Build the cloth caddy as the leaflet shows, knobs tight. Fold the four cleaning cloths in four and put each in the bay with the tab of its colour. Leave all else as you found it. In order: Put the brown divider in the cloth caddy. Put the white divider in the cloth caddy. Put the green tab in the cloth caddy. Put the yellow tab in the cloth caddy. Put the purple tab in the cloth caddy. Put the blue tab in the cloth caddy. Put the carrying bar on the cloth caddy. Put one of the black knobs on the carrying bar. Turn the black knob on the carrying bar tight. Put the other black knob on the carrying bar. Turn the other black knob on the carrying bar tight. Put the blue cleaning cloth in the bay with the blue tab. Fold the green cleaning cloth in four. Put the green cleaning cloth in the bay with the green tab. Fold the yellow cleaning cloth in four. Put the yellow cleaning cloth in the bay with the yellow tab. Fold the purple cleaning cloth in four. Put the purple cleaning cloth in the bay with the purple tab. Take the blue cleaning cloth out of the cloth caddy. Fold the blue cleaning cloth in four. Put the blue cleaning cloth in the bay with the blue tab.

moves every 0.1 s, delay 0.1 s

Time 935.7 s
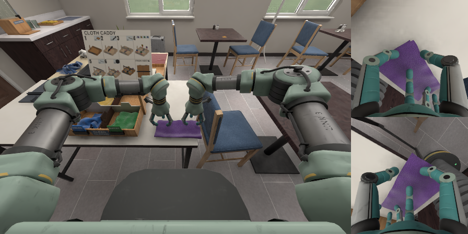C547 R523625359500600503500503400054t500465647i530518647m470518647e582545323 L482625358500600504506496600054t500535647i530482646m470483647e420553323 E500548

R500499502505500500500t500496500i504502500m496502500 L500499503505501500500t500504500i504498500m496498500
R500499502504500500500t500497500i503502500 L500499503t500503500m497498500
R500498501503500500500m498501500 L500499502503501500500i502499500
hold
R501498500502500500500i501500500 L500499500502500500500
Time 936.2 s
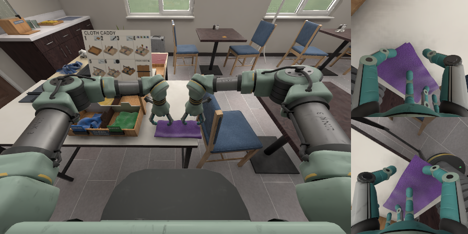C547 R523625360500600509500509400065t500459647i535520647m465520647e583545323 L482625360501600509507491599065t500541647i535480646m465480647e420553323 E500548

hold
R500499499
hold
hold
R500496499 L500496499
R501493499t500499500i501501500m499501500 L501492498t500501500i502499500m499499500
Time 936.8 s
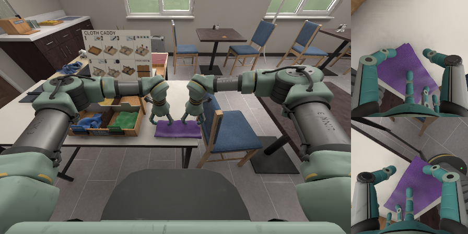C547 R523625361500599511500511401066t500459647i535520647m465520647e583545323 L482625360501599511507489599065t500541647i535480646m465480647e419553323 E500548

R501488499 L501488498
R502485498t500498500i502501500m498501500 L501484497t500502500m498499500
R503483496500499500500t500498500m498501500 L500482496
R504483494500496500500t500497500i503502500m497502500 L499480494499499500500
R506484492500491500500t500497500e507487496 L498480491498496500500
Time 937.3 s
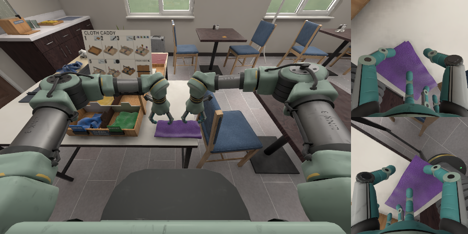C547 R523621360500599511500511401069t500457647i537521647m463521647e584543322 L482621359501599511507489599069t500542647i537479646m463479647e419551323 E500548

R507485489501485500500t500496500i503502500m497502500 L497480488497494500500
R508487487501481500500m497501500 L496480485497492500500
R509488485501479500500t500497500i503502500m496502500 L495481484497492500500
R509489484501479500500t500497500 L495481483496492500500
R510489484501479500500t500496500i504502500m497502500 L494482484496492500500
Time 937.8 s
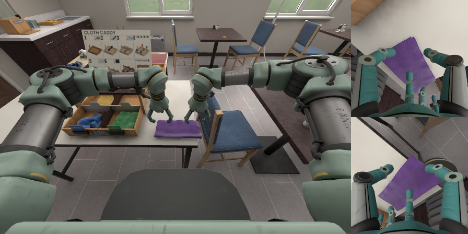C547 R526615356497599511520512403079t500452647i541524647m459524647e590537320 L481613355500600507499493600069t500543647i537479646m463479647e417546322 E500548

R510489484501479501500 L494482484496491500500
R510490484501478501500t500497500i503502500m497502500 L494483484496491500500
R509491485501479501500i502501500 L495484485496492500500
R508491486501481500500t500498500i502501500m498501500 L496485486497493500500
R506493488501485500500 L496487488498494500500
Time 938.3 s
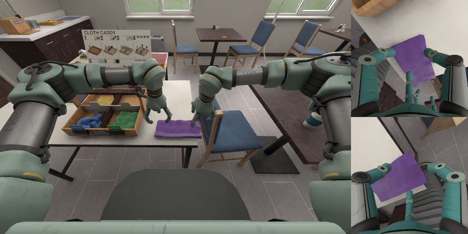C547 R530612351493599512546513412088t500448647i545526647m455526647e596534316 L479607349500600502488498599069t500543647i537479646m463479647e414542321 E500548

R505494490501489500500 L497489490498495500500
R503495493
hold
L499498498
hold
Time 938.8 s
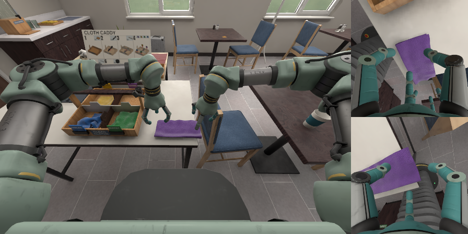C547 R531610349492599512556514418089t500447647i545526647m455526647e599533315 L478604347500600500483500599069t500543647i537479646m463479647e413541321 E500548

hold
R500500499500498500500 L498498498
R500500499501496501500t500501500 L496496496
R501502498501492503500 L493494494500501500500
R501502498502489504500i499499500m501499500 L490493492
R502503498503487505500m501500500 L487492490500502500500
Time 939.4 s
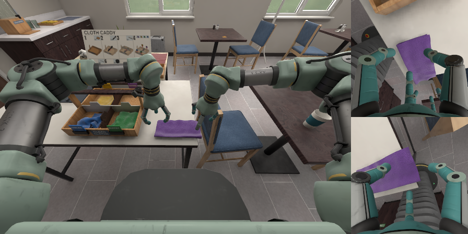C547 R532611348490599512560516421089t500448647i545526647m455526647e600534314 L477603346500600500483500599069t500543647i537479646m463479647e411540320 E500548

R502504498503485506500m501499500 L485491488500502500500
R502504498504484507500t500505500i494497500m506497500 L483489487500503500500
R502505498504483507500t500502500i499499500m501499500 L482488486500503500500
R502504498504483507500t500505500i494497500m506497500 L481488485500503500500
R502504498504483507500t500499500i501501500m499501500 L481488485500503500500
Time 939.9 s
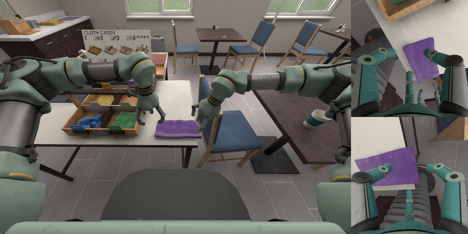C547 R532613348481597513571523434081t500451647i542524647m458524647e605537311 L472601342500600500486500599069t500543647i537479646m463479647e406539317 E500548

R502504498504483507500t500499500i501501500 L480488485500503500500
R502505498504483507500t500499500i502501500m498501500 L480488485500503500500
R503505498504483506500 L480488485
R502505498503483506500i499499500m501499500 L480488485500503500500
R502504498503483506500t500501500 L479489486500504500500
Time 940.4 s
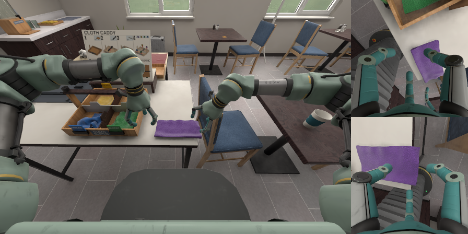C547 R533615348468594512583533454082t500451647i542524647m458525647e612542307 L464596336500600500490500599069t500543647i537479646m463479647e397536312 E500548

R502504498503483507500 L478490487500505500500t500499500m501500500
R502505498504483507500t500505499i495497499m505497499 L477492487500505500500
R503505499504483507500t500501500i499500500m501500500 L477493487500505500500i499500500m501501500
R502505499504483507500t500501500 L477493487500506500500
R502505499504483507500i501501500m499501500 L477493488500506500500t500499500
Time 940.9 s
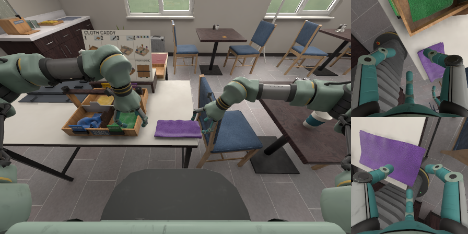C547 R533617347458591507587542475076t500453646i539523646m461523646e615547305 L456593332500600500496500600068t500542647i536479646m464479647e389534306 E500548

R502505499504483507500 L476493488500507500500
R502505498504483507500 L476493488500506500500i499501500m501501500
R501507498503486506500 L476493488500506500500
R501509498502489504500 L477494488500506500500t500499500
R501512499 L477494488500506500500
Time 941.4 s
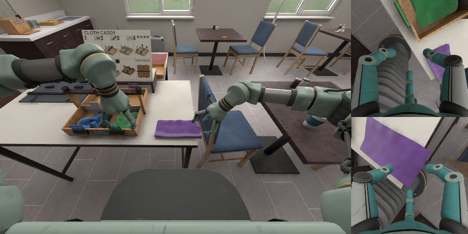C547 R534619347450586501586550496077t500453647i540523646m460523646e617552303 L447591328500600501504499600066t500541647i535479646m464480647e382533298 E500548

R501514499 L477494488500507500500m501500500
R500516499e495508504 L476493488499506500500t500499500i499501500
R500517499e495508504 L476493488499506500500
R500518499e496508503 L476493488500506500500t500495499i495503499m506503499
R500518499 L477494488500507500500t500499500i499500500m501501500
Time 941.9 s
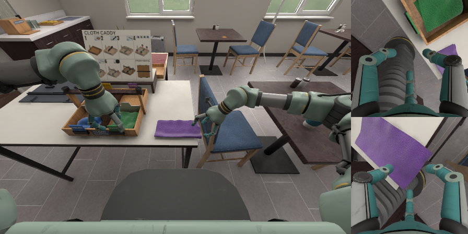C547 R534625347449586500586551500077t500453647i540523646m460523646e616554304 L439589324500600500511500599064t500540647i535480647m465480647e376532292 E500548

R500517498 L477494488500507500500
R500515499 L477493488500506501500t500501500i501500500m499499500
R500513499 L478493488500506501500
R500510499 L479494489500506501500
R500508499 L482494490500505500500
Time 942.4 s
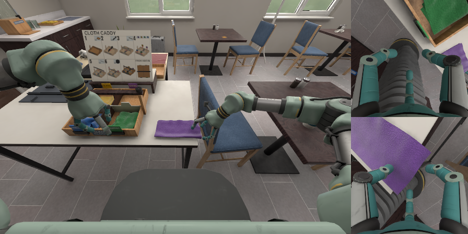C547 R534632347449586500586551500077t500453647i540523646m460523646e616558304 L430587320500600500520500598061t500538646i533481646m467481646e370532283 E500548

R500506499 L484495491500504500500m500501500
R500504499 L487496493500503500500
L490496494500503500500
L494497496
hold
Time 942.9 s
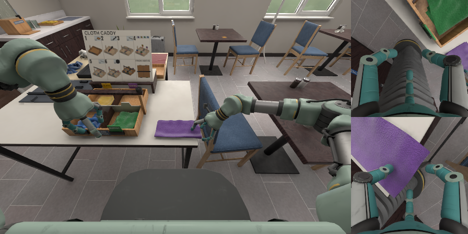C547 R534634347449586500586551500077t500453647i540523646m460523646e615559305 L424586317500600500526500597061t500538646i533481646m467481646e366533277 E500548

hold
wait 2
Rt500503500i497498500m503498500
R499498499t500509499i489494499m511493499
R498497499t500501500i498499500m502499500
R497497499t500509499i491494499m509494499
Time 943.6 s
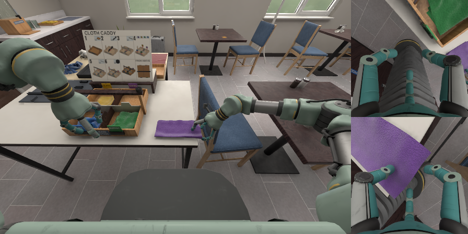C547 R534634347449586500586551500065t500457646i534520646m466520646e615559305 L423586317500600500526500596060t500538646i533481646m467481646e366533276 E500548

R497497498t500503501i500500501m500500501
R497497499t500505499i494497499m506497499
R497497498t500512497i486492496m514492496
R497498499t500502500i500500501m500500501
R497497499t500505499i495497499m505497499
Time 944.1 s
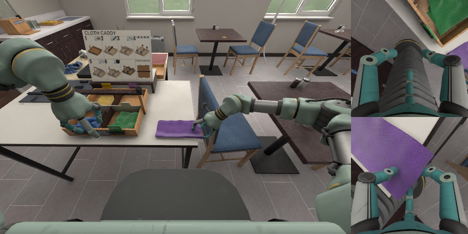C547 R532633347449586500586551500044t500466645i524514644m476514644e615559305 L423586317500600500526500596060t500538646i533481646m467481646e366533276 E500548

R497498499t500510498i490494497m510494497
R497497499t500518495i479488491m521488491
R497497499t500519494i479488490m521488490
R497498498t500515496i486492494m514492494
R498499498t500507499i497498501m503498501
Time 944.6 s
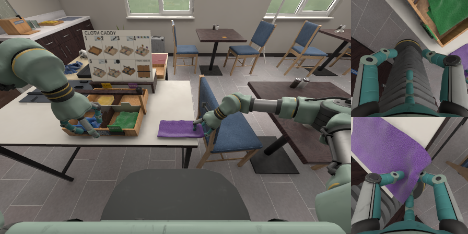C547 R531632347448586500586552500005t500482641i506503637m494504637e614559306 L423586317500600500526500596060t500538646i533481646m467481646e366533276 E500548

R498499498t500501502i503502505m497502505
Rt500500502i504503504m496502504
R499499498t500498502i506504504m494503504
Rt500498502i508505504m491504504
R500499499t500496502i510505504m490505504
